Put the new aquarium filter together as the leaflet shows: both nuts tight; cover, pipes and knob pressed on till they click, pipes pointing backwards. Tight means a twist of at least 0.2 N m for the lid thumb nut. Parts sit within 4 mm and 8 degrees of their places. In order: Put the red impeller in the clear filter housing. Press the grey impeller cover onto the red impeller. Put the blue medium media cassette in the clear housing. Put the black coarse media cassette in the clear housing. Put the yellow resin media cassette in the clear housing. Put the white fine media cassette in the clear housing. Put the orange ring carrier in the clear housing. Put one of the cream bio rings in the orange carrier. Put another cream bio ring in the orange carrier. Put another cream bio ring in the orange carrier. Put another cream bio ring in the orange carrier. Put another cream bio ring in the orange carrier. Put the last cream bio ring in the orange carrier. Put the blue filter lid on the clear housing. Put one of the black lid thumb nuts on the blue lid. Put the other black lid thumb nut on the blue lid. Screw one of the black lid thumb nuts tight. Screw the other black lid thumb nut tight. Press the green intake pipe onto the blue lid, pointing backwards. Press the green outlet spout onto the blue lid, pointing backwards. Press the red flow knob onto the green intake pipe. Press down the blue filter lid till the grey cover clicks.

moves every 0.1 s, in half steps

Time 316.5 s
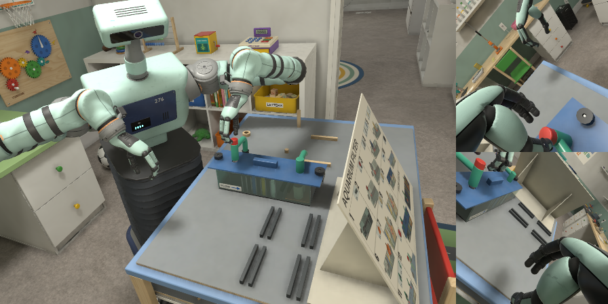C532 R435612413499600500589501454037t512514604i520564605m505564605e346579398 L490611447500600500545500589033t513483604i520438605m505438605e543593521

hold
Li500504500m500505500
Lt500496500i500504500m500505500
Lt500496500i500504500m500505500
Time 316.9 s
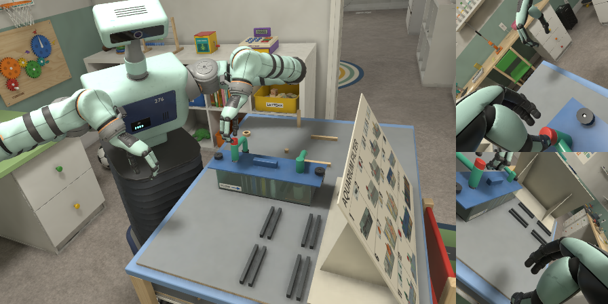C532 R435612413499600500589501454037t512514604i520564605m505564605e346579398 L490611446500600500545500589023t513478604i520443605m505444605e543593521

Li500504500m500505500
Lt500496500i500504500m500505500
Lt500496500i500504500m500505500
Lt499496500i500505500m500505500
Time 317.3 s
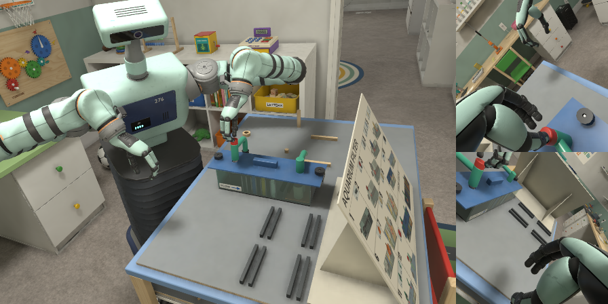C532 R435612413499600500589501454037t512514604i520564605m505564605e346579398 L490611446500600500545500589013t513474604i520448605m505450605e543593521

Lt499496500i500505500m500505500
Lt500496500i500505500m500505500
Lt500495500i500505500m500505500
Lt500495500i500505500m500504500
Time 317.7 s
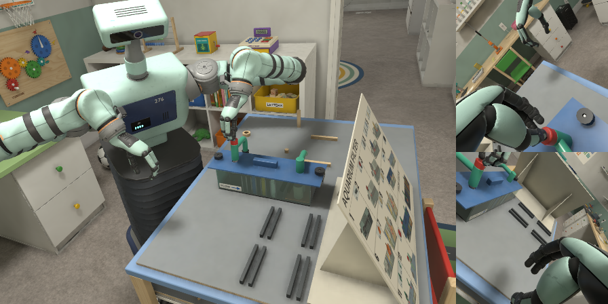C532 R435612413499600500589501454037t512514604i520564605m505564605e346579398 L490611446500600500545500589004t513470604i520453605m505455605e543593521

Lt500495500i500505500
L501498506t500495500
L504500511t500496499i499503499m500503499
L505502512t501492497i499505498m500504498
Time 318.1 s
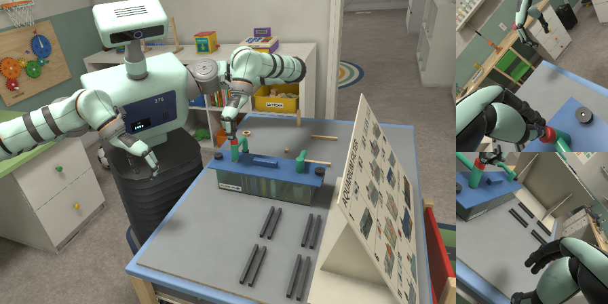C532 R435612413499600500589501454037t512514604i520564605m505564605e346579398 L490611447500600500545500589000t513465605i520457606m505457606e543593522

L502502507t500494498i499503499m500503498
L499504502t500496499m500502499
L497504497i499503499
L494504495t500495498
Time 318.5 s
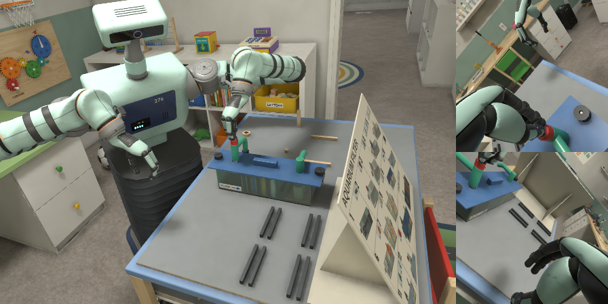C532 R435612413499600500589501454037t512514604i520564605m505564605e346579398 L491611448500600500545500589000t513464605i520457606m505459605e543594523

L494504495t501493497i499505498m500503498
L495504496m499505498
Lt500493498
hold
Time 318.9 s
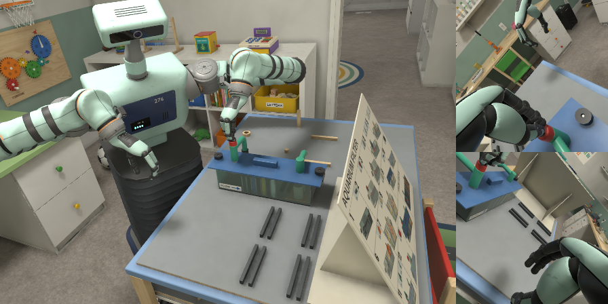C532 R435612413499600500589501454037t512514604i520564605m505564605e346579398 L490611447500600500545500589000t513464604i520458605m505460605e543594521

hold
L500504500m500502499
L498504499
L498506499t501493497m500503498
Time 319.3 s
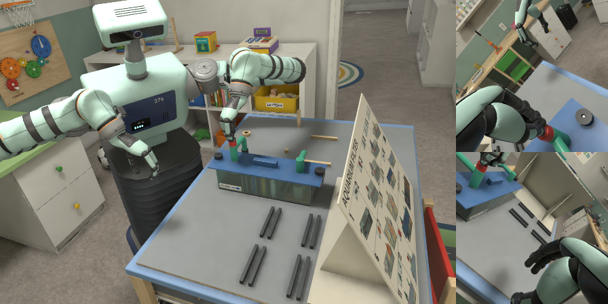C532 R435612413499600500589501454037t512514604i520564605m505564605e346579398 L489611446500600500545500589000t513464604i520458605m505459605e543594521

L500508500t501492497
L500510500i498505498
L500512500t501490496i498506498m500504498
hold
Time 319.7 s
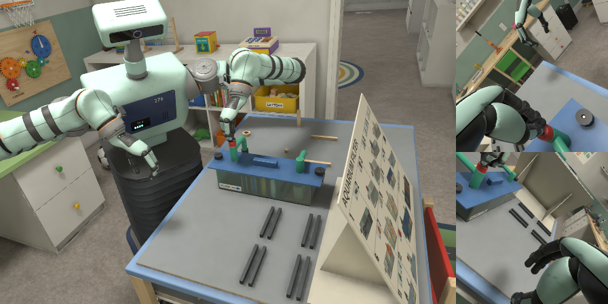C532 R435612414499600500589501454037t512514604i520564605m505564605e346579398 L489611446500600500545501589000t513463604i520458606m505459605e543594521

hold
Lt500493497i498505498m500503498
hold
Lt500492497
Lt501491497i498505498m499504498
hold
L500510503i499505498
L502512504
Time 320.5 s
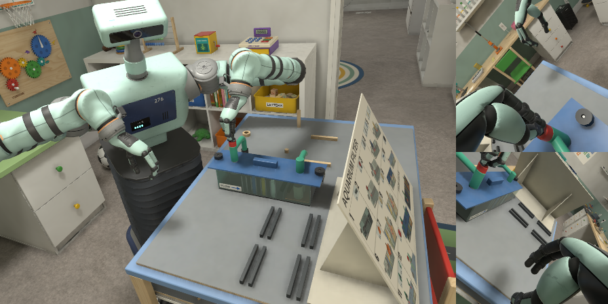C532 R435612413499600500589501454037t512514604i520564605m505564605e346579398 L489612446500600500545500589000t513463604i519459605m505459605e543594521

hold
L502514501
L502514501i498503499
hold
L502516501
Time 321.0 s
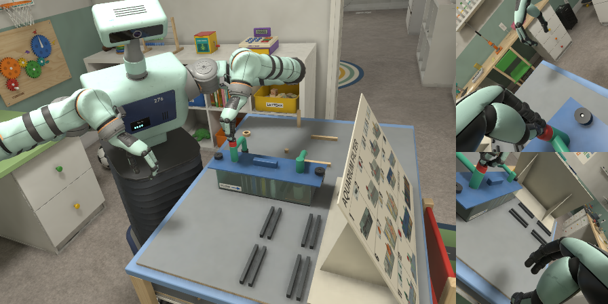C532 R435612414499600500589501454037t512514604i520564605m505564605e346579398 L489612447500600500545501589000t512462604i519459605m505459605e543594521

hold
Li499505498
L502516501501500498500
hold
hold
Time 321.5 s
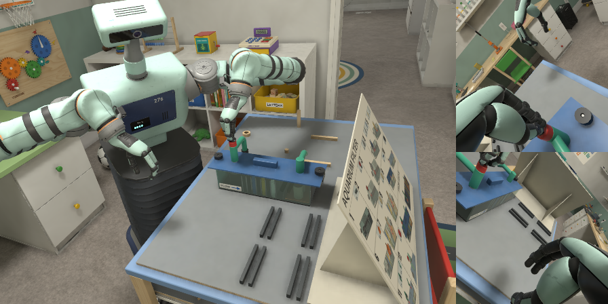C532 R435612413499600500589501454037t512514604i520564605m505564605e346579398 L490612447500600500545500589000t513463604i520459605m505459605e543594521

hold
L500518503
L500520503
L502522501e500522497
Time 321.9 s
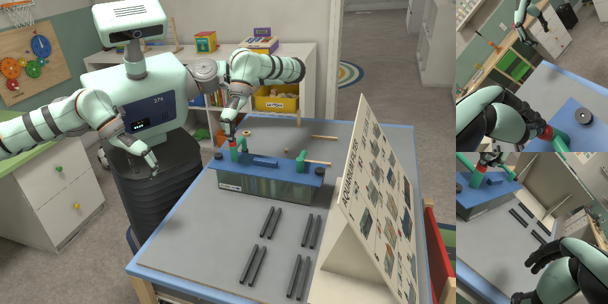C532 R435612414499600500589501454037t512514604i520564605m505564605e346579398 L490612447500600499545501589000t513463604i520459605m505459605e543594521

hold
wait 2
L502518501
L502514501
L502510501
